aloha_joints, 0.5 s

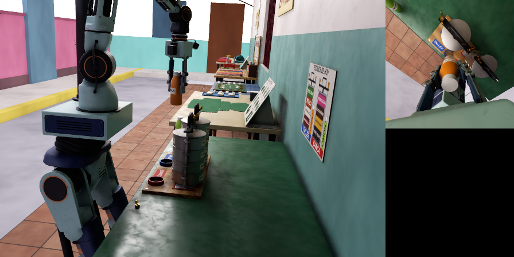R joints -12 2 39 123 -1 56 -8, 249 273 346, -1 0 -100, 87 -50 -1, 47. Torso joints 423. Base. Camera 496 -1150 548, -12 96 -25, 99 13 5
[-0.213, 0.035, 0.689, 2.146, -0.021, 0.974, -0.137, 0.34, 0.423, 0.000, 0.000, 0.000]

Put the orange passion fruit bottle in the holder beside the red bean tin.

[-0.348, 0.268, 0.641, 2.352, -0.276, 0.595, 0.151, 0.27, 0.423, 0.000, 0.000, 0.000]
